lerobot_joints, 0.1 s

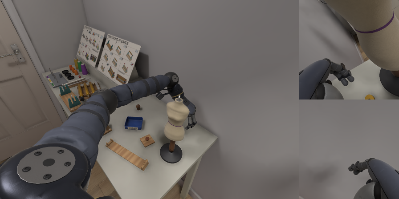R joints 81 41 -58 109 58 -99 56, 561 -170 1130, 0 0 -100, 100 0 0, 96, tips 15 -12 123, 24 105 124, 6 106 125, -10 40 66, -21 39 59. L joints 65 48 -64 65 109 -79 -77, 582 302 914, 0 0 -100, -6 100 0, 42, tips 15 -18 124, 24 -75 125, 6 -76 125, -10 -41 66, -21 -39 59. Torso joints 712. Base. Head 45 37. Camera 112 62 1438, 56 56 -60, 71 -71 0
{"right_j1.pos": 81.0, "right_j2.pos": 41.2, "right_j3.pos": -57.6, "right_j4.pos": 109.1, "right_j5.pos": 58.3, "right_j6.pos": -98.7, "right_j7.pos": 55.6, "right_grip.pos": 100, "right_thumb_x.pos": 15.0, "right_thumb_y.pos": -12.3, "right_thumb_z.pos": 123.0, "right_index_x.pos": 23.7, "right_index_y.pos": 105.4, "right_index_z.pos": 124.3, "right_middle_x.pos": 6.1, "right_middle_y.pos": 106.3, "right_middle_z.pos": 125.3, "right_ring_x.pos": -10.0, "right_ring_y.pos": 40.4, "right_ring_z.pos": 66.2, "right_little_x.pos": -21.0, "right_little_y.pos": 38.7, "right_little_z.pos": 59.4, "left_j1.pos": 65.1, "left_j2.pos": 48.3, "left_j3.pos": -64.4, "left_j4.pos": 65.1, "left_j5.pos": 108.6, "left_j6.pos": -79.2, "left_j7.pos": -77.4, "left_grip.pos": 44, "left_thumb_x.pos": 15.0, "left_thumb_y.pos": -17.8, "left_thumb_z.pos": 124.4, "left_index_x.pos": 24.3, "left_index_y.pos": -74.7, "left_index_z.pos": 125.3, "left_middle_x.pos": 6.3, "left_middle_y.pos": -75.5, "left_middle_z.pos": 125.3, "left_ring_x.pos": -9.8, "left_ring_y.pos": -40.6, "left_ring_z.pos": 65.8, "left_little_x.pos": -21.5, "left_little_y.pos": -39.3, "left_little_z.pos": 59.4, "t1.pos": 712.0, "forward.pos": 0.0, "left.pos": 0.0, "turn_left.pos": 0.0, "pan.pos": 45.0, "tilt.pos": 37.0}

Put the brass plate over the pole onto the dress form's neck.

{"right_j1.pos": 81.1, "right_j2.pos": 41.2, "right_j3.pos": -57.5, "right_j4.pos": 109.2, "right_j5.pos": 58.3, "right_j6.pos": -98.8, "right_j7.pos": 55.7, "right_grip.pos": 100, "right_thumb_x.pos": 14.9, "right_thumb_y.pos": -12.0, "right_thumb_z.pos": 123.1, "right_index_x.pos": 23.8, "right_index_y.pos": 105.4, "right_index_z.pos": 124.3, "right_middle_x.pos": 5.4, "right_middle_y.pos": 106.3, "right_middle_z.pos": 125.3, "right_ring_x.pos": -10.1, "right_ring_y.pos": 40.6, "right_ring_z.pos": 65.9, "right_little_x.pos": -20.7, "right_little_y.pos": 38.7, "right_little_z.pos": 59.4, "left_j1.pos": 63.8, "left_j2.pos": 45.6, "left_j3.pos": -64.5, "left_j4.pos": 60.3, "left_j5.pos": 108.3, "left_j6.pos": -80.8, "left_j7.pos": -83.8, "left_grip.pos": 44, "left_thumb_x.pos": 15.1, "left_thumb_y.pos": -17.7, "left_thumb_z.pos": 124.4, "left_index_x.pos": 24.3, "left_index_y.pos": -74.7, "left_index_z.pos": 125.2, "left_middle_x.pos": 6.3, "left_middle_y.pos": -75.6, "left_middle_z.pos": 125.3, "left_ring_x.pos": -9.8, "left_ring_y.pos": -40.5, "left_ring_z.pos": 65.9, "left_little_x.pos": -21.1, "left_little_y.pos": -38.5, "left_little_z.pos": 58.7, "t1.pos": 712.1, "forward.pos": 0.0, "left.pos": 0.0, "turn_left.pos": 0.0, "pan.pos": 45.0, "tilt.pos": 37.0}
